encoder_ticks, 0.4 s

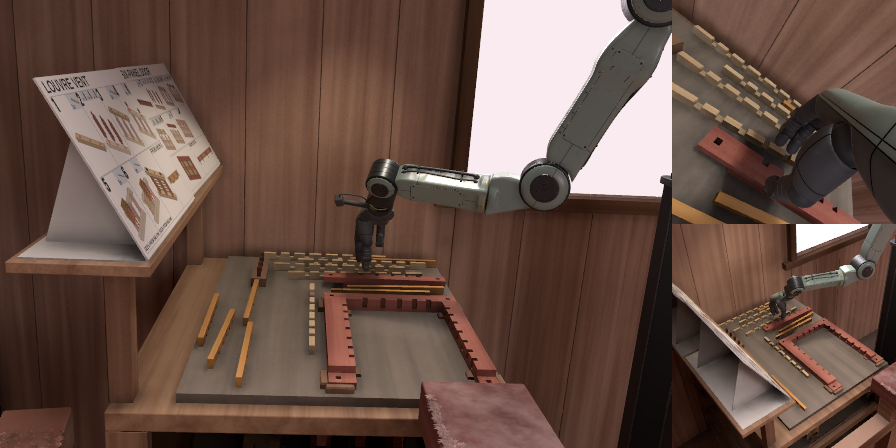R joints 20 17 76 -35 -81 73, 563 -297 89, 0 0 -100, -3 -100 0, 42, tips 19 26 149, 31 87 150, 8 87 150, -13 48 80. Torso joints 781. Base. Camera 764 1267 592, -8 -96 -26, -100 7 5
2280,2244,2909,1648,1124,2881,42,19,26,149,31,87,150,8,87,150,-13,48,80,781,0,0,2048

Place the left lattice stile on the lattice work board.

2284,2193,2953,1646,1126,2888,42,19,25,149,31,87,150,8,87,150,-13,48,80,781,0,0,2048
